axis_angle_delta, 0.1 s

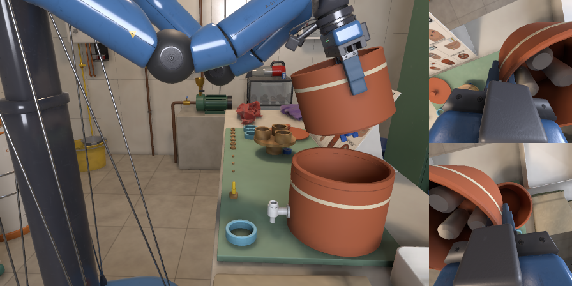R 681 74 1130, 40 3 -92, 25 -96 8, 11. L 679 258 1132, 40 -1 -92, -24 -97 -9, 11. Base. Camera 610 -586 1223, -32 89 -33, 94 33 -1

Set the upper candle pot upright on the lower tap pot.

right position: 0.5 -1.3 0.3; rotation: -0.14 0.63 -0.76 7.2; gripper: 0.0
left position: 2.1 -1.4 0.3; rotation: 0.08 0.66 -0.74 6.1; gripper: 0.0
base: 0.0 0.0 0.0
